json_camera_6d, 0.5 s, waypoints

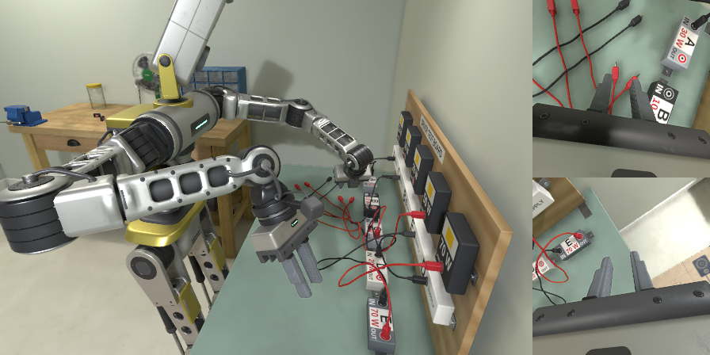R 69 170 534, 41 90 15, -57 38 -73, 27. L 280 25 1150, 3 40 91, 100 -6 -1, 27. Base. Camera 1474, -3 -90 -44
{"right": {"position": [0.069, 0.170, 0.534], "rotation": [0.715, -0.216, -0.665, -0.568, 0.376, -0.732], "gripper": 0.027}, "left": {"position": [0.280, 0.025, 1.150], "rotation": [-0.053, -0.913, 0.404, 0.998, -0.061, -0.008], "gripper": 0.027}, "base": [0.000, 0.000, 0.000]}

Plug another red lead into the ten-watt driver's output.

{"right": {"position": [0.069, 0.170, 0.534], "rotation": [0.715, -0.215, -0.665, -0.568, 0.377, -0.732], "gripper": 0.027}, "left": {"position": [0.280, 0.039, 1.159], "rotation": [-0.117, -0.924, 0.364, 0.991, -0.083, 0.107], "gripper": 0.027}, "base": [0.000, 0.000, 0.000]}
